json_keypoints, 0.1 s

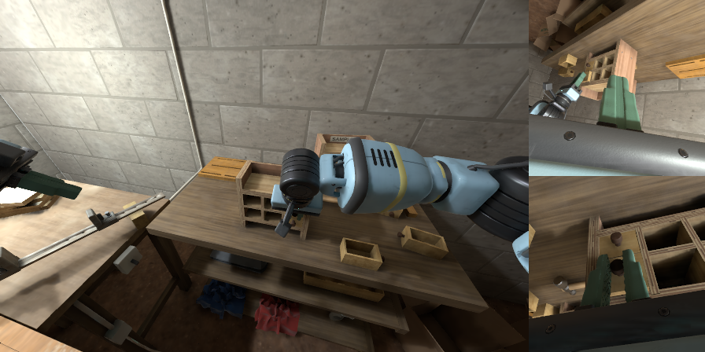R 545 -93 958, 38 -10 -92, 25 97 -1, 15. L 478 373 1106, 26 -66 -71, 93 36 0, 0. Base. Head -1 35. Camera 203 -2 1328, 82 -2 -57, -2 -100 0
{"right": {"points": [499.8, -80.6, 1068.3, 540.9, -110.0, 958.1, 549.4, -76.2, 957.8]}, "left": {"points": [447.2, 451.9, 1190.6, 487.3, 376.8, 1105.5, 468.7, 369.5, 1105.5]}, "base": [0.0, 0.0, 0.000], "head": [-0.020, 0.603]}

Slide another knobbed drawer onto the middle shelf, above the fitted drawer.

{"right": {"points": [500.7, -81.7, 1067.3, 546.3, -110.8, 959.0, 554.2, -79.6, 958.7]}, "left": {"points": [446.9, 451.9, 1190.3, 487.1, 376.7, 1105.2, 468.4, 369.4, 1105.2]}}
